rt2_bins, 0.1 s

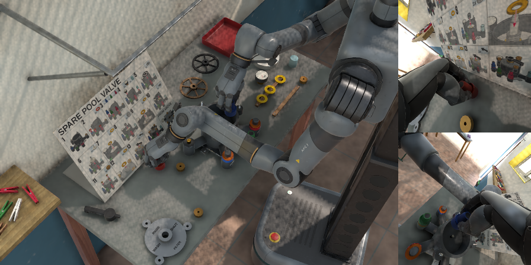R 398 98 209, 0 0 -100, 26 96 0, 16, tips 17 32 123, 25 66 125, 6 62 124, -14 43 56. L 580 280 40, 1 -1 -100, -71 -70 0, 16, tips 16 -28 123, 25 -62 125, 6 -60 123, -13 -40 63. Camera 127 1063 1407, 22 -55 -80, -93 -37 0

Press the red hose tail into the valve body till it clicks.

0 128 128 128 128 128 128 252 128 128 128 128 128 128 128 128 128 128 128 128 127 128 134 128 128 121 252 128 128 128 128 128 128 128 128 128 128 128 128
